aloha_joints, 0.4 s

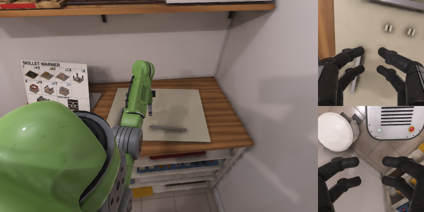R joints -5 -40 -9 136 147 104 62, 173 -190 768, 0 0 -100, 0 100 0, 34, tips 19 -25 130, 18 25 131, -18 25 131, -18 -25 130. L joints 32 -4 88 25 126 139 -40, 471 446 1004, 0 1 -100, 70 71 1, 22, tips 18 19 147, 18 -19 146, -18 -19 146, -18 19 147. Torso joints 753. Base. Head 39 46. Camera 94 52 1601, 54 44 -72, 63 -77 0
[0.562, -0.061, 1.535, 0.428, 2.200, 2.433, -0.705, 0.17, 0.018, 0.019, 0.147, 0.018, -0.019, 0.146, -0.018, -0.019, 0.146, -0.018, 0.019, 0.147, -0.086, -0.698, -0.160, 2.370, 2.565, 1.823, 1.083, 0.27, 0.019, -0.025, 0.130, 0.018, 0.025, 0.131, -0.018, 0.025, 0.131, -0.018, -0.025, 0.130, 0.753, 0.000, 0.000, 0.000, 0.684, 0.800]

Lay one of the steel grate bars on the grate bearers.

[0.427, -0.176, 1.469, 0.565, 2.256, 2.361, -0.706, 0.17, 0.018, 0.018, 0.147, 0.018, -0.019, 0.147, -0.018, -0.019, 0.147, -0.018, 0.020, 0.147, -0.085, -0.700, -0.158, 2.371, 2.566, 1.823, 1.082, 0.27, 0.019, -0.025, 0.130, 0.018, 0.025, 0.131, -0.018, 0.025, 0.131, -0.018, -0.025, 0.130, 0.752, 0.000, 0.000, 0.000, 0.682, 0.800]
